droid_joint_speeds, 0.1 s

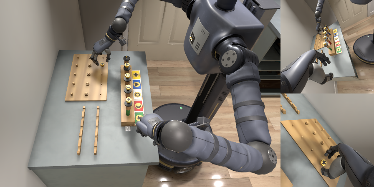R joints 80 52 -99 114 43 -57 65, 535 -178 38, 0 0 -100, 98 21 0, 39, tips 15 20 124, 23 74 125, 6 74 125, -10 40 66, -22 39 60. L joints 25 71 -1 102 110 -98 -54, 414 390 204, 0 0 -100, -21 98 0, 31, tips 15 -24 124, 24 -70 125, 6 -70 125, -10 -40 66, -21 -39 60. Torso joints 673. Base. Camera 571 695 829, -19 -61 -77, -98 21 8

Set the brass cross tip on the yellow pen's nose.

[-0.08, -0.02, -0.01, -0.05, -0.09, 0.04, 0.03, 0.63, 0.000, 0.044, 0.000, 0.002, -0.041, 0.007, 0.000, -0.043, 0.000, 0.000, 0.000, 0.000, 0.000, 0.000, 0.000, 0.00, 0.00, 0.00, -0.01, 0.00, 0.00, 0.00, 0.68, 0.000, 0.000, 0.000, 0.000, 0.000, 0.000, 0.000, 0.000, 0.000, 0.000, 0.000, 0.000, 0.000, 0.000, 0.000, -0.001, 0.000, 0.000, 0.00]
